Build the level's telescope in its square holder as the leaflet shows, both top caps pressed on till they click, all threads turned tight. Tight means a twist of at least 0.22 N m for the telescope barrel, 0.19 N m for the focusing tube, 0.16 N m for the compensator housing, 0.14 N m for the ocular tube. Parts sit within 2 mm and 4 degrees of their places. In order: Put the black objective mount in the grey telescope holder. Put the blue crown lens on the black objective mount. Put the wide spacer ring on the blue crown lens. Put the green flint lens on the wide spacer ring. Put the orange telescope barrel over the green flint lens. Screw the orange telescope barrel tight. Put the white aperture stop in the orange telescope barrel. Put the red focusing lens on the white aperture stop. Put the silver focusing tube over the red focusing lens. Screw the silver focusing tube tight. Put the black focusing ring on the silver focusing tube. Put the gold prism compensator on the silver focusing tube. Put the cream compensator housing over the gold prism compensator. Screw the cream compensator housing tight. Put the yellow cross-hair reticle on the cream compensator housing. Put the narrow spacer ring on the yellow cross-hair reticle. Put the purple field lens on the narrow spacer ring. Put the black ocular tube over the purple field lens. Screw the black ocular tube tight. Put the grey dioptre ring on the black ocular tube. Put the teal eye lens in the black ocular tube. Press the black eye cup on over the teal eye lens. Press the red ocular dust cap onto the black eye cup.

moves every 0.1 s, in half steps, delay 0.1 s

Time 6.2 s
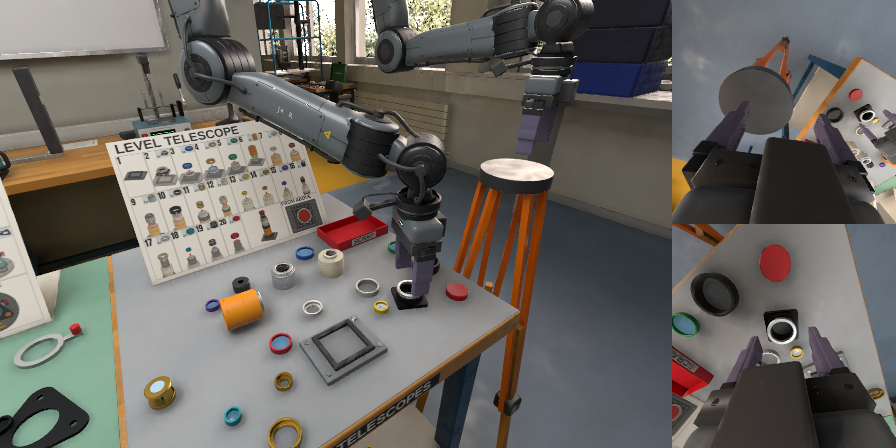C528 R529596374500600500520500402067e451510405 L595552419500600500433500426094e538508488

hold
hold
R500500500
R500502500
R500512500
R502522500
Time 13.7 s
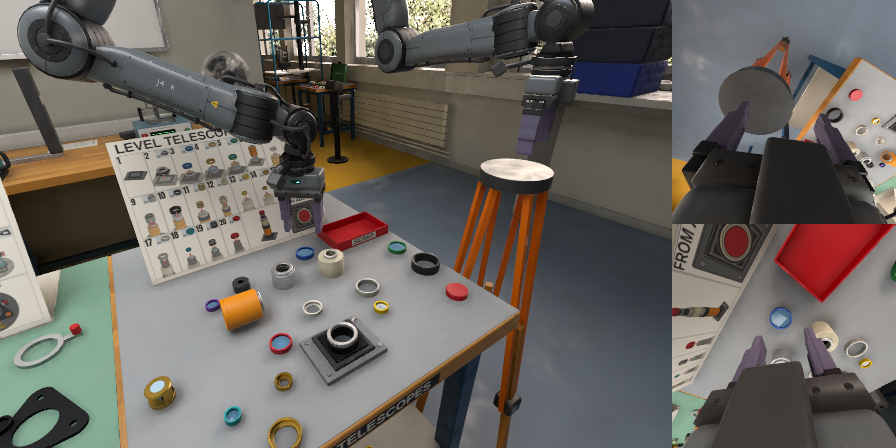C528 R478593411500600499599500488056e400499395 L595552419500600500433500426094e538508488

R498544502502488500500
R500526500500494500500
R502512500
hold
hold
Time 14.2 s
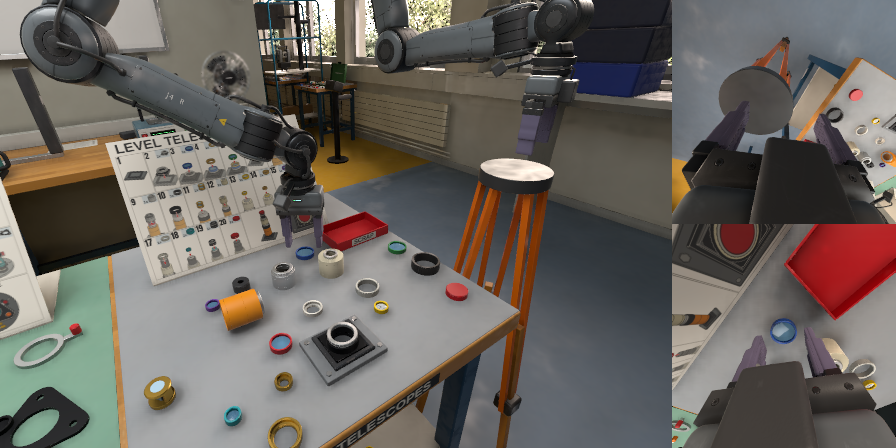C528 R478600412500600500600500493056e403500393 L595552419500600500433500426094e538508488

hold
R500510500
R498520500
R500524502
R500526502
R500520500
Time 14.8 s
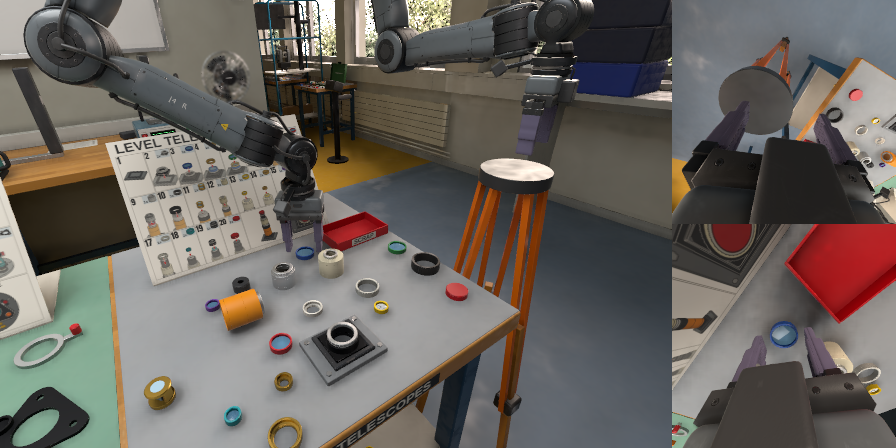C528 R478604412500600500600500493056e405501392 L595552419500600500433500426094e538508488

R500514500
hold
hold
hold
R498500500500500500481
